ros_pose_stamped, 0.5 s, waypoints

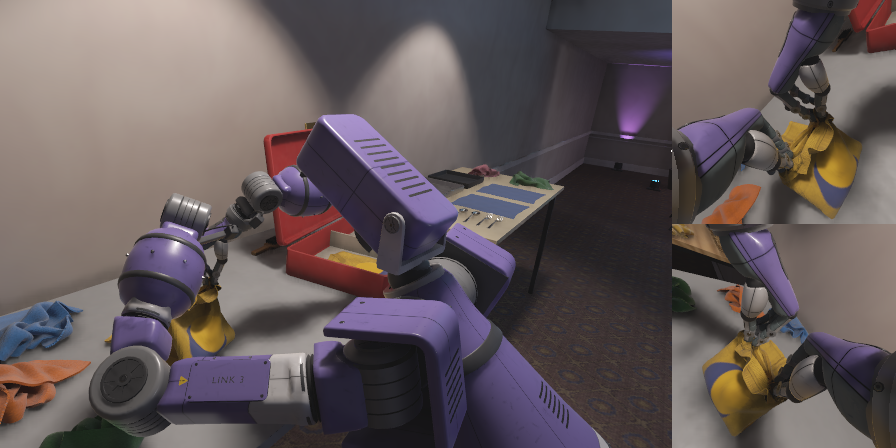R 578 -45 150, 0 0 -100, 86 51 0, 1, tips 16 38 125, 22 53 126, 8 55 126, -13 47 121. L 576 49 150, 0 0 -100, -87 49 0, 0, tips 16 -44 125, 22 -56 127, 5 -42 121, -12 -47 121. Base. Camera -53 686 604, 40 -86 -31, -89 -45 9
right_pose: {position: {x: 0.5785, y: -0.0451, z: 0.1496}, orientation: {x: -0.495, y: -0.869, z: 0.001, w: 0.000}}
right_gripper: {position: 0.0010}
right_thumb: {thumb_x: 0.0160, thumb_y: 0.0378, thumb_z: 0.1253}
right_index: {index_x: 0.0217, index_y: 0.0529, index_z: 0.1261}
right_middle: {middle_x: 0.0084, middle_y: 0.0548, middle_z: 0.1260}
right_ring: {ring_x: -0.0125, ring_y: 0.0471, ring_z: 0.1214}
left_pose: {position: {x: 0.5758, y: 0.0490, z: 0.1503}, orientation: {x: -0.504, y: 0.864, z: 0.000, w: 0.001}}
left_gripper: {position: 0.0000}
left_thumb: {thumb_x: 0.0162, thumb_y: -0.0436, thumb_z: 0.1251}
left_index: {index_x: 0.0218, index_y: -0.0564, index_z: 0.1272}
left_middle: {middle_x: 0.0048, middle_y: -0.0420, middle_z: 0.1215}
left_ring: {ring_x: -0.0123, ring_y: -0.0466, ring_z: 0.1214}
base: {forward: 0.0000, left: 0.0000, turn_left: 0.000}

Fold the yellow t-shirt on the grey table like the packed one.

right_pose: {position: {x: 0.5831, y: -0.0451, z: 0.1490}, orientation: {x: -0.495, y: -0.869, z: 0.003, w: 0.004}}
right_gripper: {position: 0.0000}
right_thumb: {thumb_x: 0.0218, thumb_y: 0.0857, thumb_z: 0.0955}
right_index: {index_x: 0.0180, index_y: 0.0244, index_z: 0.1102}
right_middle: {middle_x: 0.0050, middle_y: 0.0394, middle_z: 0.1178}
right_ring: {ring_x: -0.0123, ring_y: 0.0476, ring_z: 0.1219}
left_pose: {position: {x: 0.5815, y: 0.0491, z: 0.1494}, orientation: {x: -0.504, y: 0.863, z: 0.002, w: -0.003}}
left_thumb: {thumb_x: 0.0220, thumb_y: -0.0904, thumb_z: 0.0952}
left_index: {index_x: 0.0187, index_y: -0.0234, index_z: 0.1101}
left_middle: {middle_x: 0.0053, middle_y: -0.0374, middle_z: 0.1186}
left_ring: {ring_x: -0.0124, ring_y: -0.0466, ring_z: 0.1214}
base: {forward: 0.0003, left: 0.0000, turn_left: 0.000}
